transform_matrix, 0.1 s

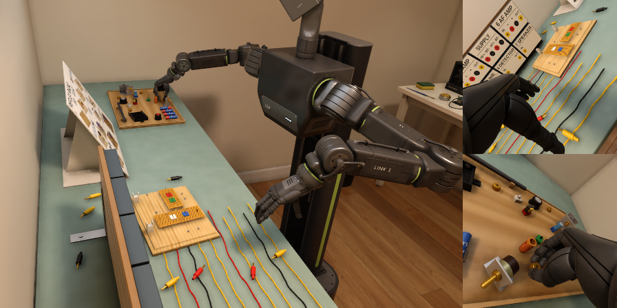R 273 -672 26, 0 0 -100, 78 -62 0, 8, tips 13 29 104, 20 48 105, 5 51 105, -8 34 52, -17 33 47. L 377 360 117, 0 0 -100, -91 42 0, 81, tips 13 10 103, 18 -89 104, 3 -90 105, -11 -90 102, -24 -88 86. Base. Camera 883 915 679, -47 -74 -48, -86 50 8
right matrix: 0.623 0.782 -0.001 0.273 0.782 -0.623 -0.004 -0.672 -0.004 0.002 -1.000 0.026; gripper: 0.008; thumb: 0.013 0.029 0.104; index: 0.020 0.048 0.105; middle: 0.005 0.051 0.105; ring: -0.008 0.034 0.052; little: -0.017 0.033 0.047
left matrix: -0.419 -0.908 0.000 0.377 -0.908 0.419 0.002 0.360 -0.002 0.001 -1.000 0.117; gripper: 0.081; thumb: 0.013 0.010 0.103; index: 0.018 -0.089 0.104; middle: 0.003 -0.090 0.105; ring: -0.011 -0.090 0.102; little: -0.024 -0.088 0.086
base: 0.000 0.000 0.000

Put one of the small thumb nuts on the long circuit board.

right matrix: 0.623 0.782 -0.002 0.272 0.782 -0.623 -0.004 -0.672 -0.004 0.001 -1.000 0.050; gripper: 0.000; thumb: 0.014 0.038 0.101; index: 0.019 0.044 0.104; middle: 0.005 0.045 0.103; ring: -0.008 0.034 0.051; little: -0.017 0.033 0.045
left matrix: -0.419 -0.908 -0.001 0.377 -0.908 0.419 0.000 0.360 0.000 0.001 -1.000 0.117
